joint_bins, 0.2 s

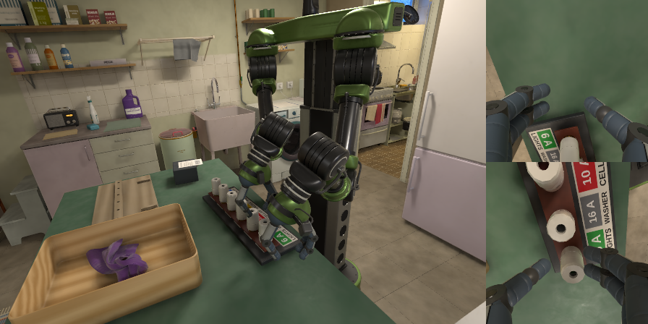R joints -51 37 85 -36 -101 -126, 508 207 125, 0 3 -100, -96 29 1, 38, tips 0 -28 145, 12 27 146, -12 27 146. L joints 24 22 110 31 -102 143, 564 376 117, 0 0 -100, 88 -47 0, 40, tips 0 29 145, 12 -28 147, -12 -28 147. Torso joints 593. Base. Camera 902 685 529, -55 -74 -38, -78 62 -7

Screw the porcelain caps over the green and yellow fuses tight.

137 108 162 140 131 96 78 128 128 128 128 128 128 128 128 128 108 114 151 107 132 156 81 128 128 128 128 128 128 128 128 128 128 128 128 128
